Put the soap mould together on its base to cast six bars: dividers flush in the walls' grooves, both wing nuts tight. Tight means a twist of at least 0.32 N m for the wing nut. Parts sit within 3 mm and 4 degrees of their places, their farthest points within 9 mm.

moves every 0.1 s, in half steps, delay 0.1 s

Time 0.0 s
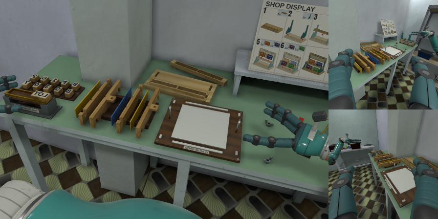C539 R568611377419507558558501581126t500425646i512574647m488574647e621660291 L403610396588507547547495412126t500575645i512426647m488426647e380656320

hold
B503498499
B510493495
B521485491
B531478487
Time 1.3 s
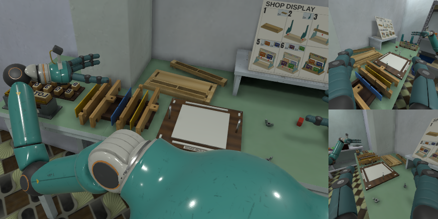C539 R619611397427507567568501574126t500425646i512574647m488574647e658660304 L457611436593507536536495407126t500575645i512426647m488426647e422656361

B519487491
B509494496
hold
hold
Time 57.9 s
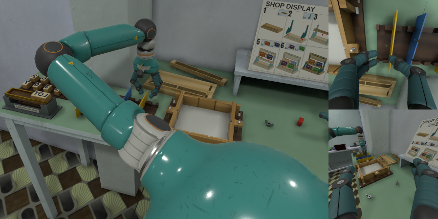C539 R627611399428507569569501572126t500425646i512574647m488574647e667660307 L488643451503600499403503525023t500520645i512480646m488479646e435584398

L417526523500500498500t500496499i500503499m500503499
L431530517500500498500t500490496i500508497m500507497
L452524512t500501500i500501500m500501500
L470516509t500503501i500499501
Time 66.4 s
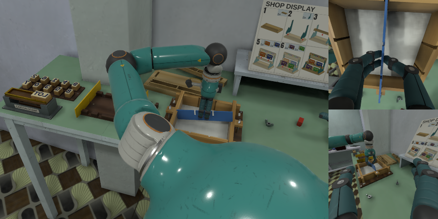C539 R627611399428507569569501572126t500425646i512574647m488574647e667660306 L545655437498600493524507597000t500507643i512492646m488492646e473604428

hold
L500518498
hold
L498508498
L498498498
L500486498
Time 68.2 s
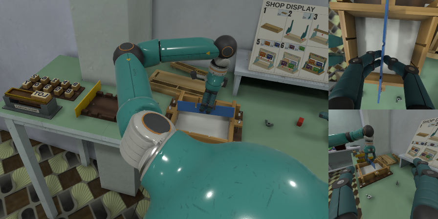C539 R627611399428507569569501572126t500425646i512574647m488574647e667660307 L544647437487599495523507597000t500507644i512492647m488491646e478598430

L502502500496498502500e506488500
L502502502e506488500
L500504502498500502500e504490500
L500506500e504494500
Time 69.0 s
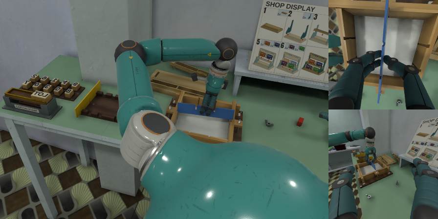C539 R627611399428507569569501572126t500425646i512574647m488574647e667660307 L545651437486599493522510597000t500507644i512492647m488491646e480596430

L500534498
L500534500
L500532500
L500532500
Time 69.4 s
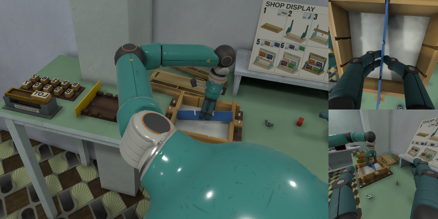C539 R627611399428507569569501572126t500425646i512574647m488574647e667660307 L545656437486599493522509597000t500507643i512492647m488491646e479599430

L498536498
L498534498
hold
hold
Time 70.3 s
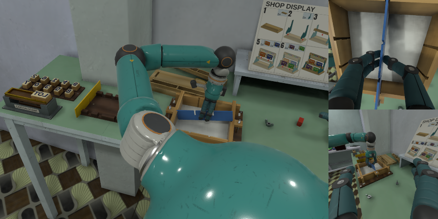C539 R627611399428507569569501572126t500425646i512574647m488574647e667660307 L545656437486599493522510597000t500506643i512491647m488491646e480600430

L500470500502498508500
L502480500501500514500e528474503
L502488502503500518500e536470503
L502494500502500512500e524476501
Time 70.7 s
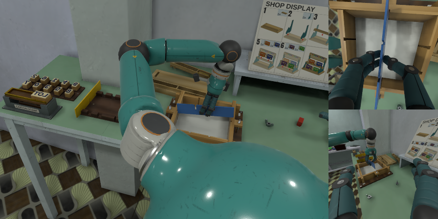C539 R627611399428507569569501572126t500425646i512574647m488574647e667660307 L545651437480598494521510597000t500506643i512491647m488491646e482595430

L500498500
L500500500500500500500
hold
L500500500500500502500
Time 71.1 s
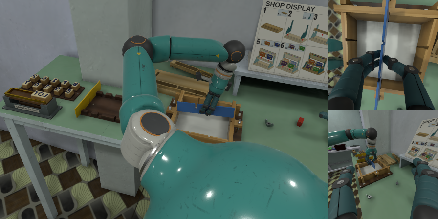C539 R627611399428507569569501572126t500425646i512574647m488574647e667660307 L545650437475597495520511597000t500506643i512491647m488491646e486592430

L500500500502500506500
L500500500502500510500e518488501
L500500500501500514500
L502498502501500514500e528488501
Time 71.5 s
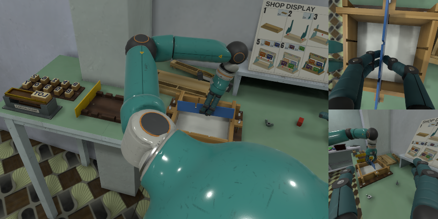C539 R627611399428507569569501572126t500425646i512574647m488574647e667660307 L545650437470595495519511598000t500506643i512491647m488491646e488591431

hold
L500498500
hold
hold
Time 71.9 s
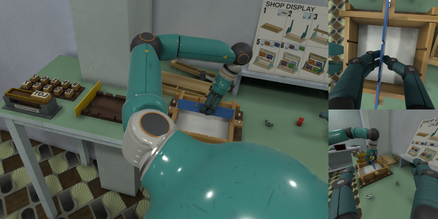C539 R627611399428507569569501572126t500425646i512574647m488574647e667660307 L545649438465594496519511598000t500506643i512491647m488491646e491590431

L500506498e500492498
L500510498500500502500e504490498
L500512498e502490498
L500516500e502496500
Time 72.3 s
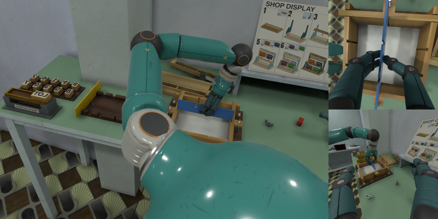C539 R627611399428507569569501572126t500425646i512574647m488574647e667659307 L544651437464593496519511598000t500506643i512491647m488491646e492588430

L500516500
L498524500
L500528500
L500536500
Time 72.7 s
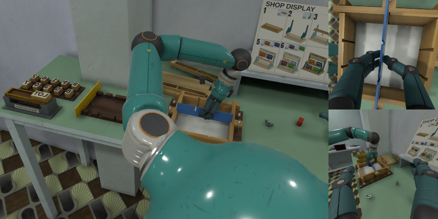C539 R627611399428507569569501572126t500425646i512574647m488574647e667660307 L544655437464593496519511598000t500506643i512491647m488491647e492589431

L500534500
L500532500
L500524500
L498516500
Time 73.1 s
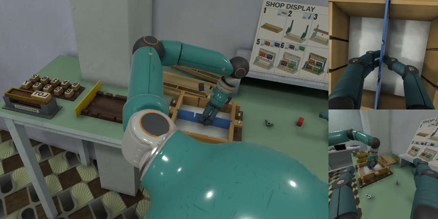C539 R627611399428507569569501572126t500425646i512574647m488574647e667660307 L545661437464593496519512598000t500506643i512491647m488491647e493593431

L500508500
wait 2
Lt500491496i500510496m500509496
Lt500497499i500503499m500503499
Lt500501500i500499500m500499500
Lt500502500i500498500m500498500
Lt500503500i500497500m500497500
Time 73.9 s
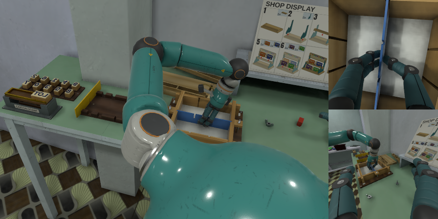C539 R627611399428507569569501572126t500425646i512574647m488574647e667660307 L545663437464593496519511598000t500507644i512490647m488490646e493593431

Lt500504500i500496499m500495500
Lt500507501i500494500m500493501
Lt500507501i500496499m500492501
Lt500505501i500498500m500492502
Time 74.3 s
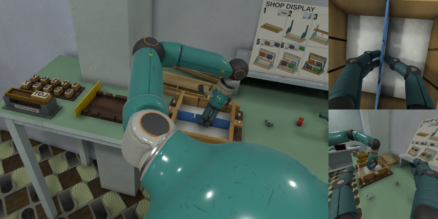C539 R627611399428507569569501572126t500425646i512574647m488574647e667660307 L544663437464593496519511598008t500512644i512486647m488488645e493594431

Lt500503501m500493502
hold
Lt500503502m500495502
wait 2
Lm500497502
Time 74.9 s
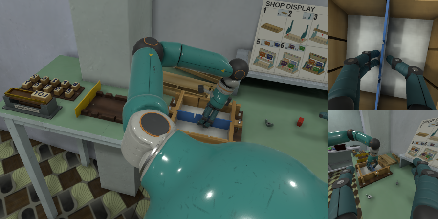C539 R627611399428507569569501572126t500425646i512574647m488574647e667660307 L545663437464593496519511598015t500516645i512484647m488483646e493593431

L498502500t500504501m500498501
L498490500
L498476500m500499501
L500456500t500501500m500502500
L496446500500502500500t500499500m500503499
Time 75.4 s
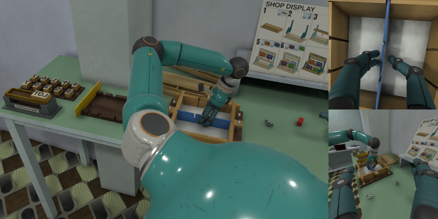C539 R627611399428507569569501572126t500425646i512574647m488574647e667660307 L544661437464593496519511598020t500519646i512484647m488480648e492592431

L482448503500508498500t500498500m500503499
L464460507500514496500
L439470514498524496500
L421476517498532494500
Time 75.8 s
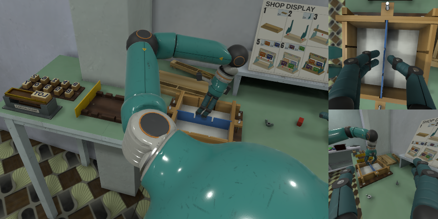C539 R627611399428507569569501572126t500425646i512574647m488574647e667660307 L541650438466594498524511596017t500518646i512484647m488483647e487587430

L411478519498536492500e401480468
L407480519498536494500e399480460
L407484519496536494500
L407488519496536494500
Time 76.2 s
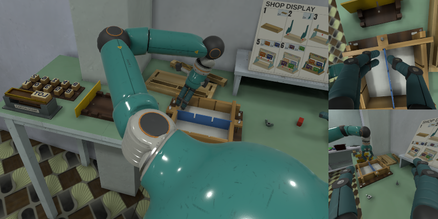C539 R627611399428507569569501572126t500425646i512574647m488574647e667660307 L522645442471596505548510587016t500517646i512484647m488483647e467583423

L407488519496538494500
L407490519496538494500
L407494519494538494500
L407496521494538496500
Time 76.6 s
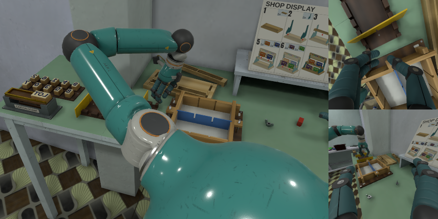C539 R627611399428507569569501572126t500425646i512574647m488574647e667660307 L502643446478597509571509570016t500517646i512484647m488483647e447582411

L407498521494538496500
L407500521494538496500
L407502519494536496500
L407504519492536496500
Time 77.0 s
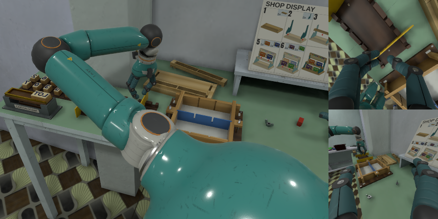C539 R627611399428507569569501572126t500425646i512574647m488574647e667660307 L482643450485598510588509547016t500517646i512484647m488483647e434581396

L407506521492538498500
L407508521492538498500
L407510521492538498500
L407512521494538498500
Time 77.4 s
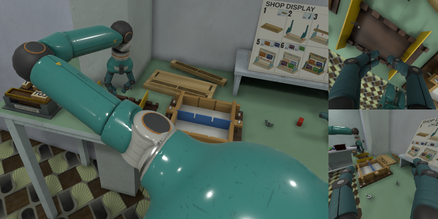C539 R627611399428507569569501572126t500425646i512574647m488574647e667660307 L465644454490599508596508525016t500517646i512484647m488483647e429580387

L407516519494538500500e492508490
L409518519492538500500
L415518519492536500500
L423518515494532500500
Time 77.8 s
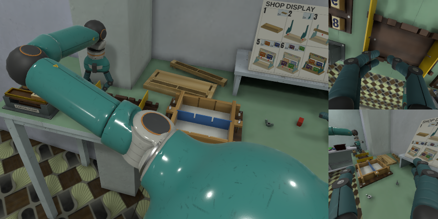C539 R627611399428507569569501572126t500425646i512574647m488574647e667660307 L443647458494600504600506494016t500517646i512484647m488483647e427581384

L444514512496526500500
L462508509496518502500
L482504505
hold
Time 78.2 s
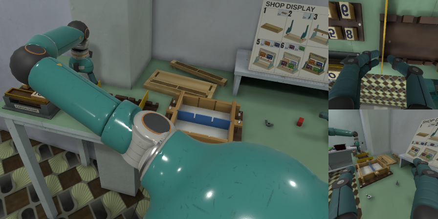C539 R627611399428507569569501572126t500425646i512574647m488574647e667660307 L429650461495600501597505475016t500517646i512484647m488483647e428581386

L500500500
hold
L500500500
L502510500
L502520498500500498500
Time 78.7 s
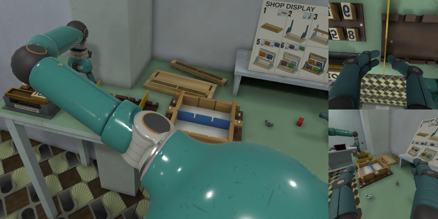C539 R627611399428507569569501572126t500425646i512574647m488574647e667660307 L429650461494600501596506474016t500517646i512484647m488483647e428581387

L504526498
L502528498
L502528498
L500526498
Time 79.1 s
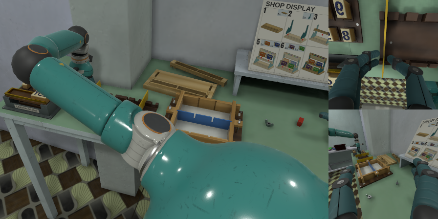C539 R627611399428507569569501572126t500425646i512574647m488574647e667660307 L429655461495600501596505474016t500517646i512484647m488483647e428582387

L500522500
L500516500
L500508500
hold
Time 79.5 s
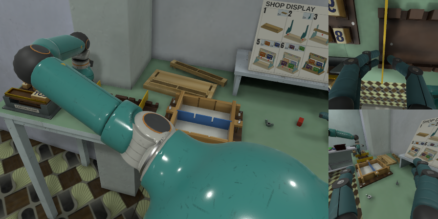C539 R627611399428507569569501572126t500425646i512574647m488574647e667660307 L429660460495600501596505474016t500517646i512484647m488483647e429582388

hold
Lt500494500i500505500m500506500
hold
Lt500494500i500506500m500506500
Lt500494500i500506500m500506500
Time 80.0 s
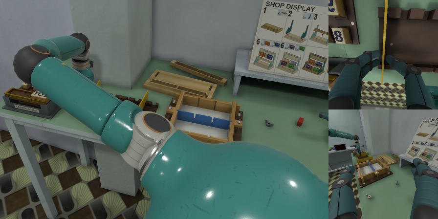C539 R627611399428507569569501572126t500425646i512574647m488574647e667660307 L429660460495600501596505474009t500513646i512487647m488487647e429582388

Lt500494500i500506500m500506500
Lt500497500i500506500m500506500
Lt500494497i500504498m500504498
Lt500488493i500508495m500508495
